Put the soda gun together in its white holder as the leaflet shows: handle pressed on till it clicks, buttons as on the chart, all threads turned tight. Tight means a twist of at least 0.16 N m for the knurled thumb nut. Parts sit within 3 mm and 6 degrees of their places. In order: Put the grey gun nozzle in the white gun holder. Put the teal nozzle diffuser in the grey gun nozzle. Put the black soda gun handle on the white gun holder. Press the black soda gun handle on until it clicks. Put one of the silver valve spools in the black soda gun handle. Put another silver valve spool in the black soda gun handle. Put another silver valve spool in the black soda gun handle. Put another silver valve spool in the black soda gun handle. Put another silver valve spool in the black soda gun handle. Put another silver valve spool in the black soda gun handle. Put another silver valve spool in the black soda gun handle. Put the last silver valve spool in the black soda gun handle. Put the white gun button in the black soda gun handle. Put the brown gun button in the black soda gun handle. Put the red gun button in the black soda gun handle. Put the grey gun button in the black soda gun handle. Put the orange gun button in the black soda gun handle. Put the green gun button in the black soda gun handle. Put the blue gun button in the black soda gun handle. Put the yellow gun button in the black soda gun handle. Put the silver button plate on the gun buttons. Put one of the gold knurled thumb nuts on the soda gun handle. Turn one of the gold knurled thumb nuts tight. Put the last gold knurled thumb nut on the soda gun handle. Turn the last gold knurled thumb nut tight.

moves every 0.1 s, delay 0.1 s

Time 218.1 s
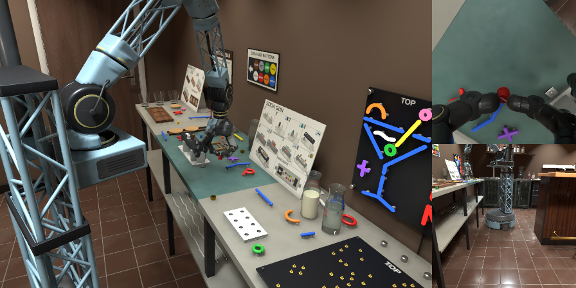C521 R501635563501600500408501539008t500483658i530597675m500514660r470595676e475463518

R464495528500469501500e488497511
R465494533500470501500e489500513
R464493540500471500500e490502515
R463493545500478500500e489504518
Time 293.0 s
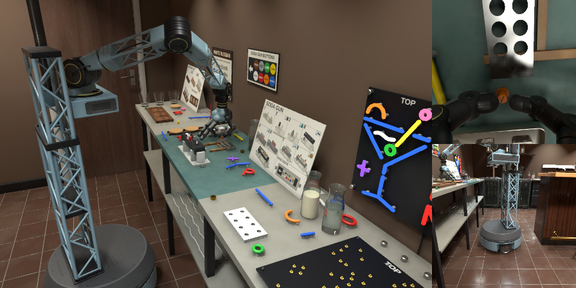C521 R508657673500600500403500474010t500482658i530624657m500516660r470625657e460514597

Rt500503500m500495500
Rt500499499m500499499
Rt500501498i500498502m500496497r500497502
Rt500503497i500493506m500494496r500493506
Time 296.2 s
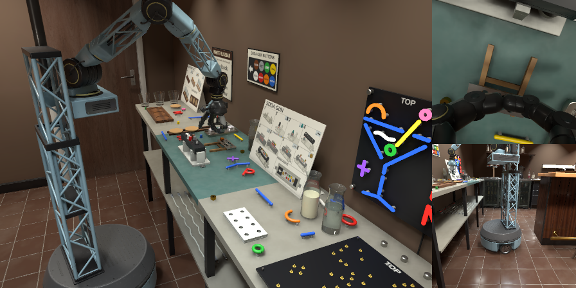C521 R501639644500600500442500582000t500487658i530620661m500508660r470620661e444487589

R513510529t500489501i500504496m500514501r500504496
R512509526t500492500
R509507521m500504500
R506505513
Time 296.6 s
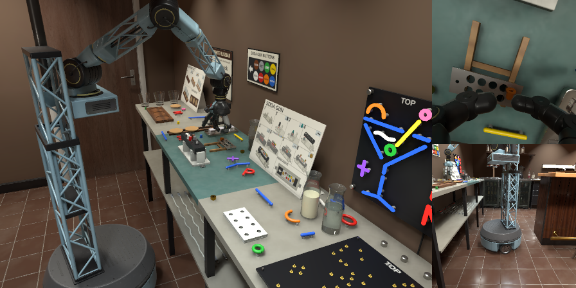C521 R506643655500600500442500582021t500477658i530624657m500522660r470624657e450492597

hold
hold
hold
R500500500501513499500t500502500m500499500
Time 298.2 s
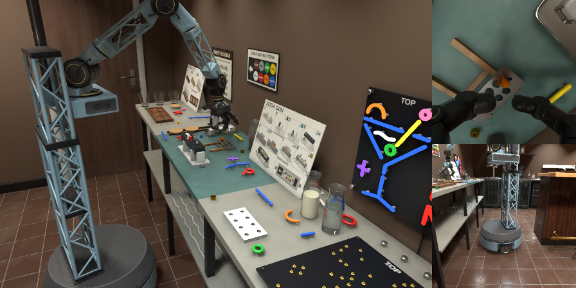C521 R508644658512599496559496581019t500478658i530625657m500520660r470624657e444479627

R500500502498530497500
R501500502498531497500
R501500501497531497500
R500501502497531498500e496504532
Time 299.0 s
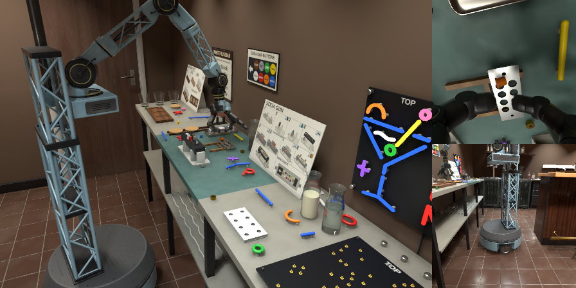C521 R508644659508598479600493505019t500478658i530625657m500520660r470624657e440482653

R500501501496530500500e503511517
R501501501496531500500
R502501500496531500500
R501501501497530501500
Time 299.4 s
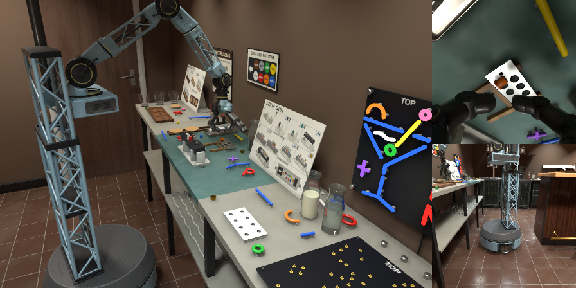C521 R509644659498596473592491461019t500478658i530625657m500520660r470624657e442487660

R501501501497530501500
R502502500497531502500
R501502500497530502500
R501504499498526502500
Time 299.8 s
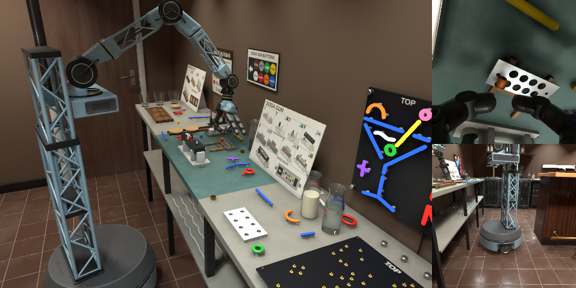C521 R509645659484595472566490426019t500478658i530625657m500520660r470624657e445494663

R501506499498520502500
R501505499499511501500
R501502500
hold
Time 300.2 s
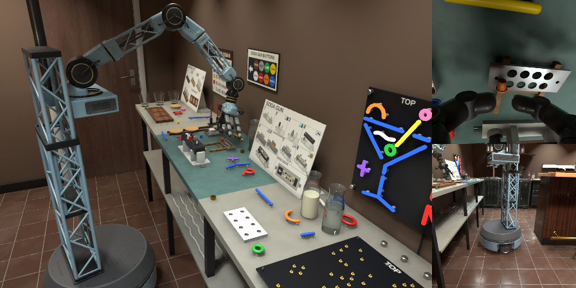C521 R509647659476594475546488412019t500478658i530625657m500520660r470624657e447498663

hold
R500501500
R500503500
R500504500
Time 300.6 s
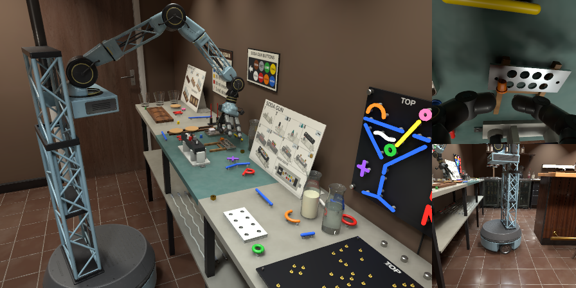C521 R509647659476594475547489412019t500478658i530625657m500520660r470624657e447498663

R500505499
R500506499
R500506499
R500506499
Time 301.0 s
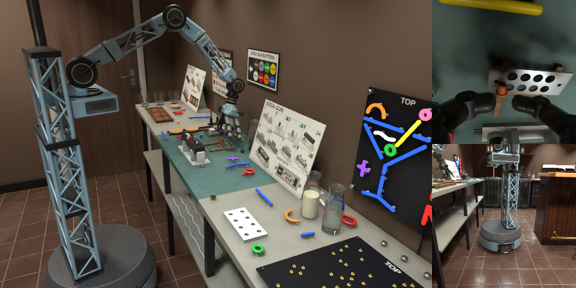C521 R509649659476594475547489412019t500478658i530625657m500520660r470624657e448499663

R500506499
R500506500e503504497
R501506500
R501506500
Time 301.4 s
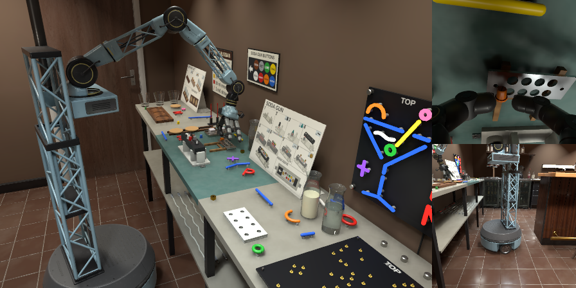C521 R509651659476594475547489412019t500478658i530625657m500520660r470624657e449501662

R500506500
R499505500
R500503500
R500501500
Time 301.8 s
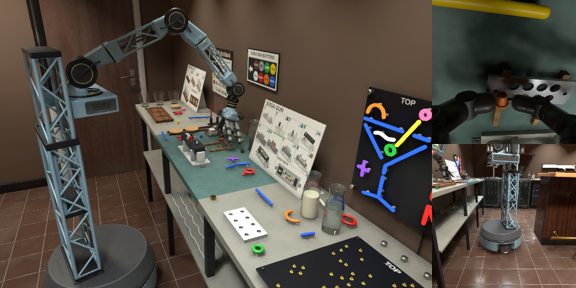C521 R509654658476594475547489412019t500478658i530625657m500520660r470624657e450503662

hold
hold
Rt500501500m500499500
Rt500505500m500495500
hold
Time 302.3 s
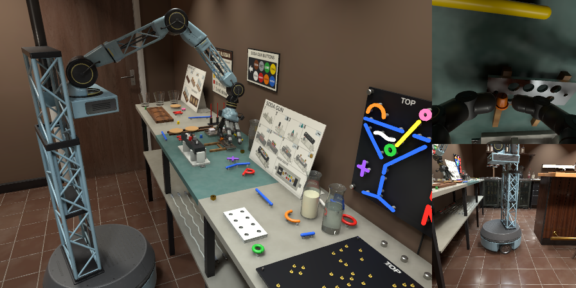C521 R509654658476594475547489412017t500479658i530625657m500519660r470624657e450503663

Rm500495500
Rt500503500m500495500
Rt500503500m500495500
Rt500503500m500495500
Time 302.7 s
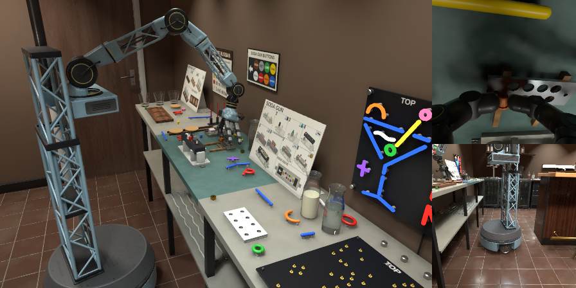C521 R509654658476594475547489412007t500483658i530625657m500514660r470624657e450503663

Rt500500499m500499499
Rt500502498i500495504m500496497r500496504
Ri500493506r500493506
Rt500503498i500493506m500495498r500493506
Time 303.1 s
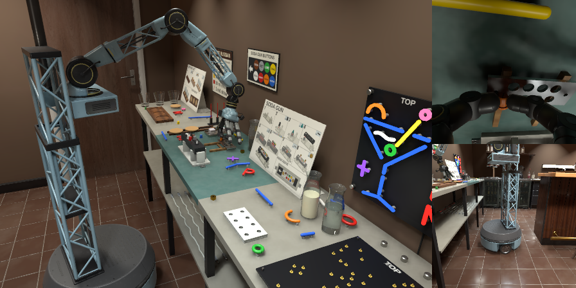C521 R509654658476594475547489412007t500482658i530621660m500513660r470621660e450503662

Ri500492506r500492506
Ri500492506r500492506
Ri500492506r500493505
Ri500492505r500493504
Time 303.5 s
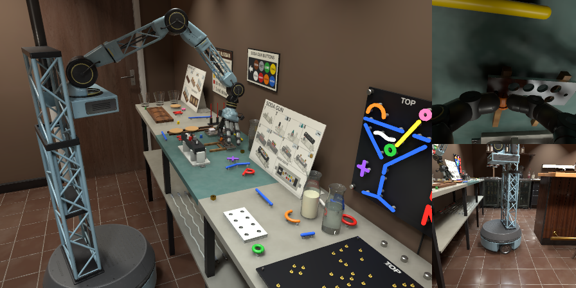C521 R509654658476594475547489412007t500482658i530612667m500513660r470612667e450503662

Ri500492505r500495503
R500496500r500495503
R500492500i500496502r500495503
R500487500
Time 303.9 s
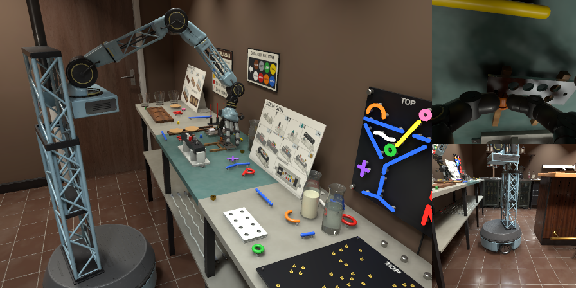C521 R509652658476594475547489412007t500482658i530604671m500513660r470606671e449501662

R500486500
R500490500
hold
R500500500
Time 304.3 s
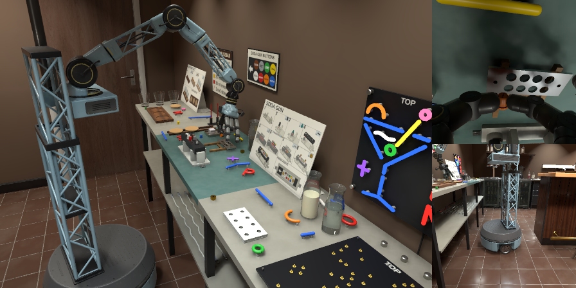C521 R509648658477594475547489412007t500482658i530603672m500513660r470603672e448499662

hold
R500498500
R499487500
R499473500
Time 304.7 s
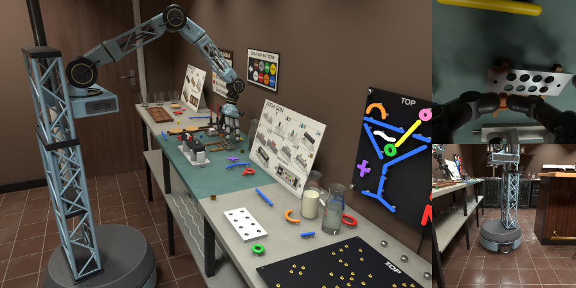C521 R509647658476594475547489412007t500482658i530603672m500513660r470603672e447498662

R499462499501498499500
R498458497502495497500
R496464488503492495500
R493473477504489493500
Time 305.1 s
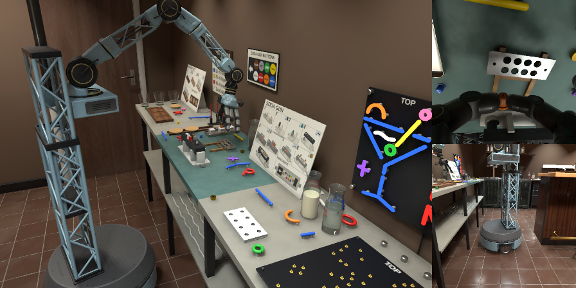C521 R509631657482596476552489415007t500482658i530603672m500513660r470603672e440484659

R491485464506486491500
R490492455508483489500
R489496452509481489500
R490497454510481489500e485472452
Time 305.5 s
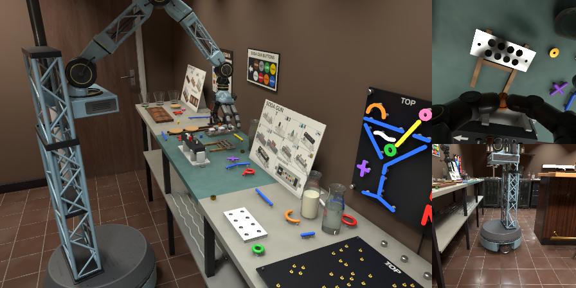C521 R505627640500599485569489429007t500482658i530603672m500513660r470603672e432469644

R492499460510484491500e489480455
R494500468508487493500e493487458
R495500474507489495500e495492458
R495500476507489495500e495494455
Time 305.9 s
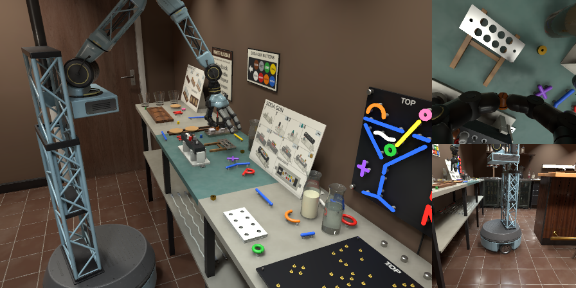C521 R503627627512599498581489443007t500482658i530603672m500513660r470603672e429463627

R496500477507490495500e495496452
R496500478507491496500e495498452
R496500480507491497500e495500451
R496500481507491497500e494502450
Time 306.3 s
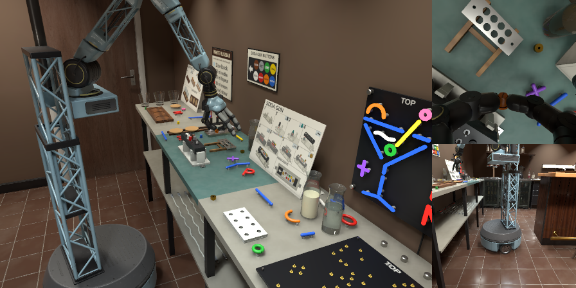C521 R501627618518598509588488454007t500482658i530603672m500513660r470603672e427462608

R496500480507491497500e493504449
R497500480508491497500e492507449
R497500480508491498500
R497500480508491498500
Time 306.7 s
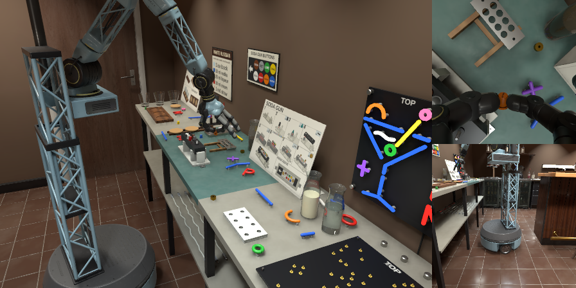C521 R500627610519596522594489467007t500482658i530603672m500513660r470603672e424464589

R497500480508491497500e489511451
R496501477509490497500e488514452
R496500473510488498500e487517449
R495501469511486498500e488521448
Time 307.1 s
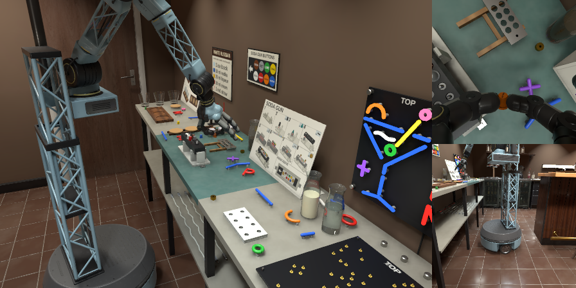C521 R498627600518591536597489481007t500482658i530603672m500513660r470603672e419469570

R495501465513484498500e488526446
R494502461515482498500e488535443
R494501456517480499500e490542443
R493501453517479501500e495548448
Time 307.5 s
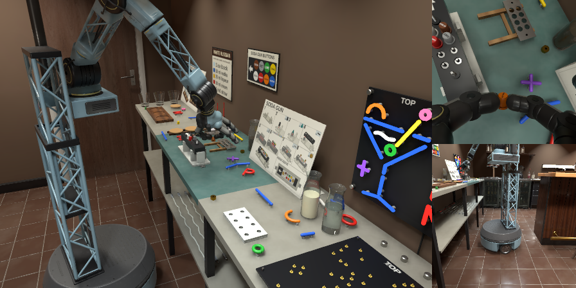C521 R496627587509583555599488501007t500482658i530603672m500513660r470603672e415481548

R493502452517479502500e501553455
R493503451517479503500
R492506450516480504500
R492511452515481506500
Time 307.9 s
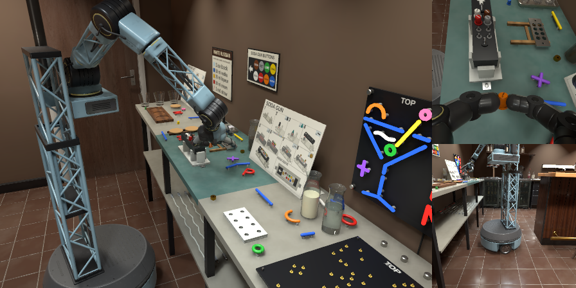C521 R493627567488568572595487528007t500483658i530603672m500513660r470603672e416503532

R493521459513482506500e533564495
R496534470512483506500e545565512
R498542483509486506500e543563517
R499547493e530554512
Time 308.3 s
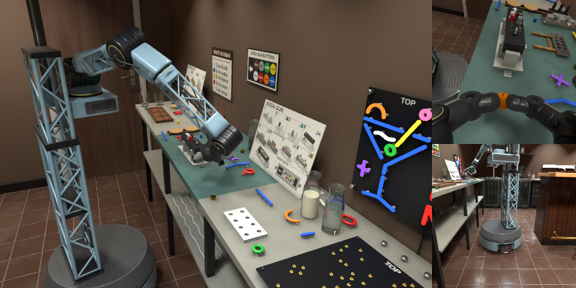C521 R491639554467554577588487546007t500483658i530603672m500513660r470603672e430528533

R498544497501497502500
R499536500
R500524501t500503499m500494497
R500511502
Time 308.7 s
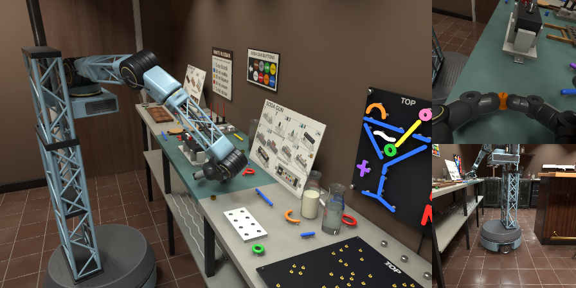C521 R490654553464552577587488548007t500482658i530603672m500513660r470603672e434542534

R499503501
hold
hold
hold
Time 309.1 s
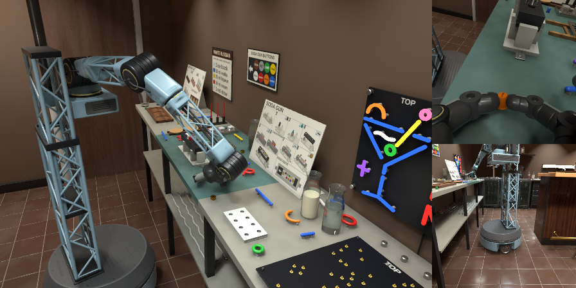C521 R490654553464553577587488548007t500482658i530603672m500512660r470603672e435542535

R500501500
R500503500
R500504500
R500504501
R499504501
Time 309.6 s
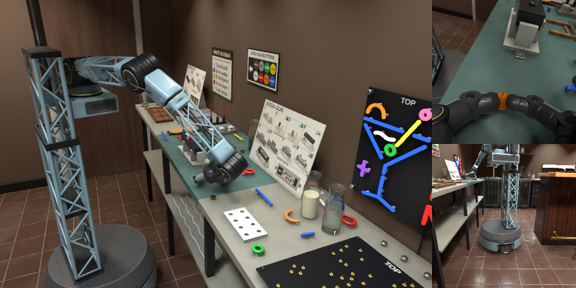C521 R490655553464553577586487549007t500482658i530603672m500512660r470603672e435543534

R500504501
R500500500500500500500
R500499500499500501500
R500500501
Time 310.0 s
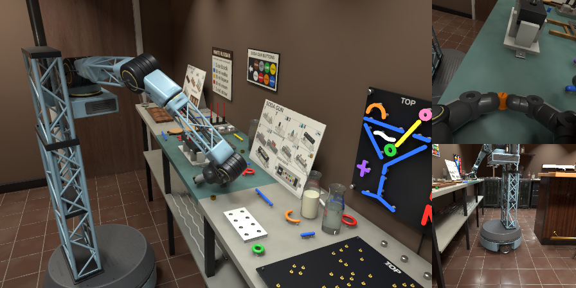C521 R490655553465553577586485549007t500482658i530603672m500512660r470603672e434543534

hold
hold
hold
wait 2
R499502500500500500500
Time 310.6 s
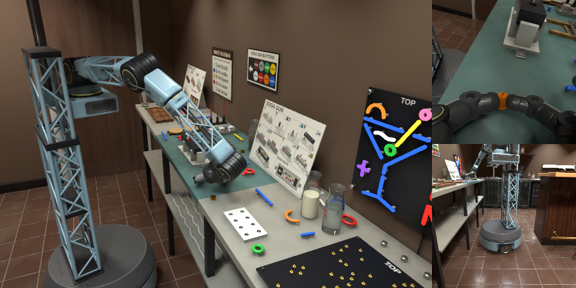C521 R490655553465553577586487549007t500482658i530603672m500512660r470604672e434543534

R499503500
R499502500500500500500
hold
hold
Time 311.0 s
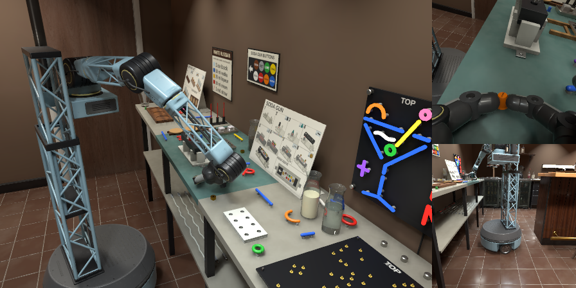C521 R490656553466553577586485549007t500482658i530603672m500512660r470604672e434543534

Rt500502499m500497498
Rt500501500m500499500r500499500
Rt500499500m500501500r500499500
Rr500500501
Rt500498500m500502500r500500501
Rt500498500m500502500
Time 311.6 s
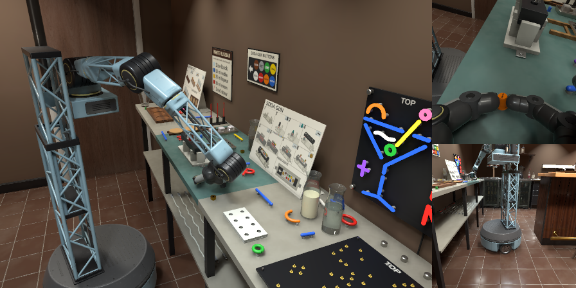C521 R490656553466553577586485549009t500481659i530603672m500513660r470606671e434543534

Rt500496500m500504500r500501499
Rt500494500i500508495m500508500r500507495
Rt500496500i500513492r500509494
Ri500517489r500509494
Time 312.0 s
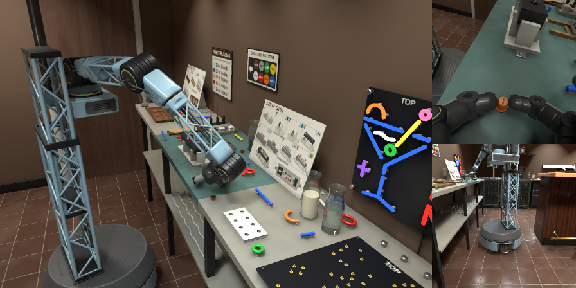C521 R490656553466553577586485549018t500477659i530607670m500519660r470609669e434543534

Ri500513490r500516487
Ri500508493r500511491
Ri500505496
hold
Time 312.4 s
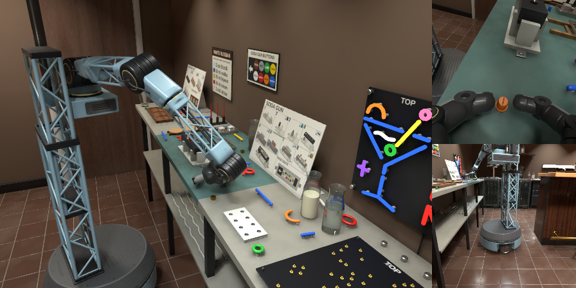C521 R490656553465553577586486549023t500476658i530622659m500522660r470623658e434543534

hold
R500495501494502498500t500501499m500499499
R500490501487505495500
R499488501481507493500m500499500e483438499
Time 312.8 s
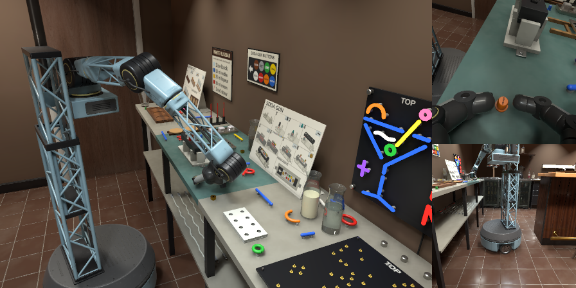C521 R490655553468558575587487548022t500476658i530625657m500522660r470624657e433534534

R498491502478507493500t500501500e480437502
R499493502476507493500
R500494503475508493500
R499494503475508493500
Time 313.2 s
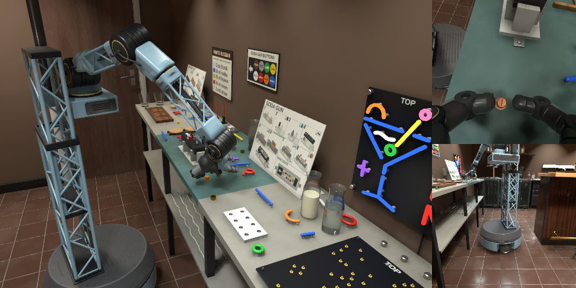C521 R490653553481581556591492542021t500477658i530624657m500521660r470624657e427509539

R499494502475507494500
R499495502475507495500
R500496503475507495500
R501497502476507496500e514467554
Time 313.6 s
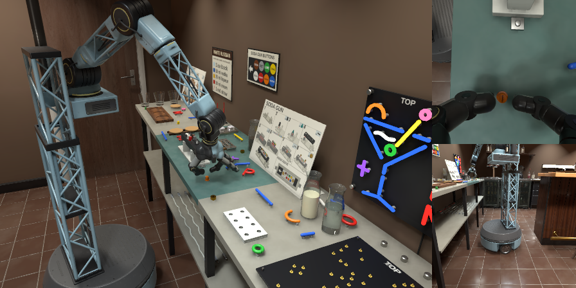C521 R490651553493596527594497533020t500477658i530624657m500521660r470624657e429489556

R502498501477506497500e516476553
R502499501483504498500
hold
hold
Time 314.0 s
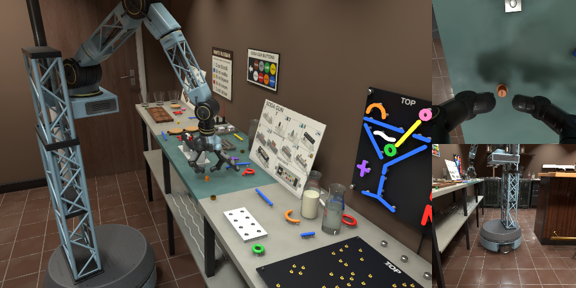C521 R491650553499600501597501526020t500477658i530624657m500521660r470624657e434483572

hold
R500501500500500500500
hold
R499503499
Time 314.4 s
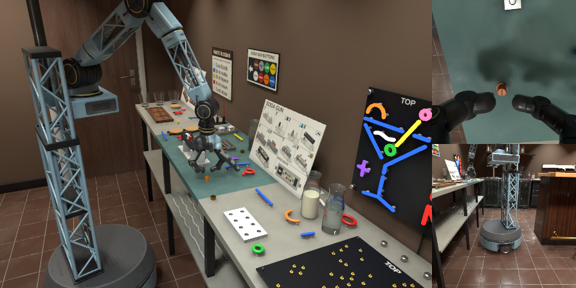C521 R491651553499600500597501526020t500477658i530624657m500521660r470624657e434483572

R499509498
R500515497
R500516498
R500513498
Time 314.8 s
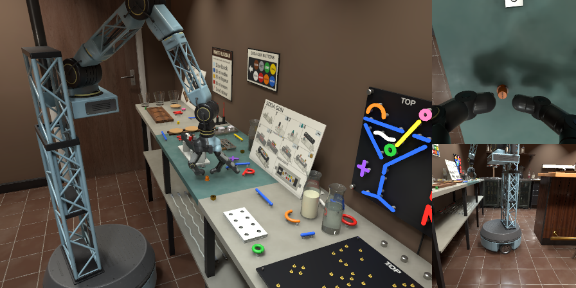C521 R491655552499600501597501526020t500477658i530624657m500521660r470624657e436486571

R500507500
R500502500
hold
hold
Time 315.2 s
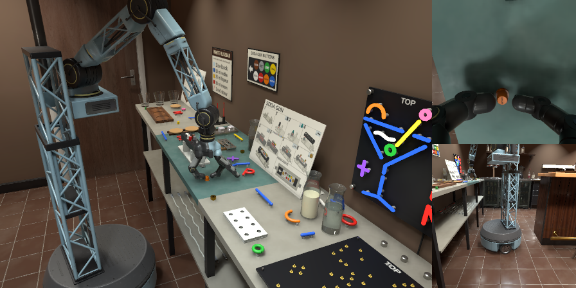C521 R491657552499600501597501526020t500477658i530624657m500521660r470624657e437488570

Rt500502500m500497500
Rt500505500m500495500
Rm500495500
Rt500504500m500495500
Rt500503500m500495500
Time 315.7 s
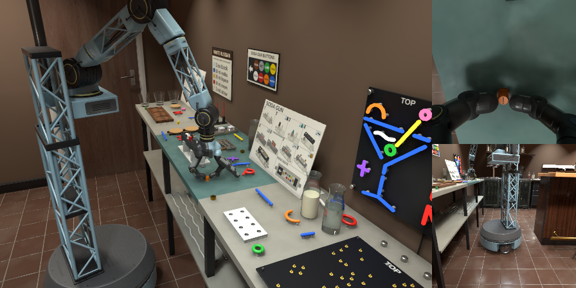C521 R491657552499600501597501526011t500481658i530624657m500516660r470624657e437488570

Rt500500499m500498500
Rm500497498r500499501
Rt500501498i500496503m500496497r500494505
Ri500493506r500493506
Rt500503499i500492506m500496498r500492506
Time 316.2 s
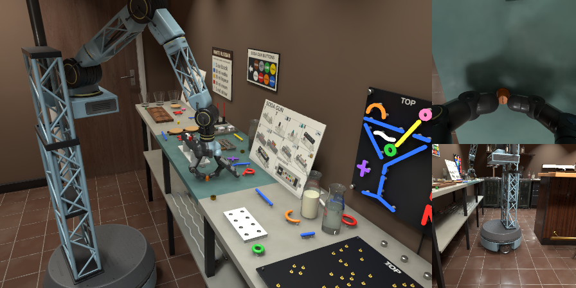C521 R491657552499600501597501526009t500481657i530621660m500514659r470621660e437488570

Ri500496503r500492506
Ri500498501m500497499r500492506
Ri500501499r500492505
R500496500r500494504
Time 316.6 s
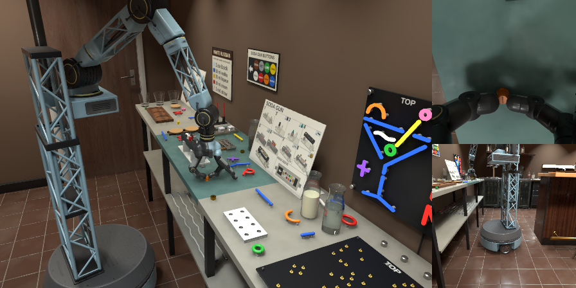C521 R491657552499600501597501526008t500482657i530610669m500513659r470612667e437488570

R500484500t500503499i500504497m500496499
R499471502i500504497r500495503
R498460507t500503499i500502498m500495498r500495503
R495458515500499500500t500504499i500501499r500494503
